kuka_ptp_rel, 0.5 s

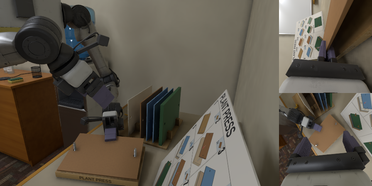R joints 62 17 -62 85 -97 73 -34, 560 44 245, -3 62 -78, 100 2 -2, 94. L joints 2 24 -32 99 27 -8 81, 502 117 50, 82 -54 -18, -12 15 -98, 4. Torso joints 411. Base. Camera 959 -150 392, -72 62 -32, 65 76 0

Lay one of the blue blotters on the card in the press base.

L: GRIP(28.1)
